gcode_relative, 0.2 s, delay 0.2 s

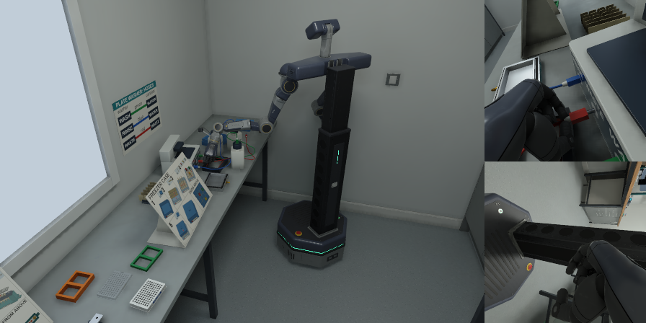R 150 -172 628, 0 71 -71, -100 -6 -6, 13, tips 17 27 106, 17 67 108, 6 43 74, -10 41 66, -22 39 60. L 218 736 839, 18 32 -93, 87 -49 0, 0, tips 17 -36 105, 19 -54 107, 6 -43 71, -10 -40 64, -21 -39 57. Base. Camera -1568 1347 1906, 78 -38 -49, -45 -89 -2

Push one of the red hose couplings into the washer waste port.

T1 G91 G1 X-0.3 Y-0.4 Z0.0 A0.0 B0.0 C0.0 S13.3
T2 G91 G1 X5.3 Y6.6 Z2.5 A0.3 B-0.3 C2.5 S0.4
T2 M100 (index) -0.1 1.2 -0.1
T2 M100 (middle) 0.0 -0.2 -1.8
T2 M100 (ring) 0.1 0.1 -1.7
T2 M100 (little) -0.6 0.0 -1.6
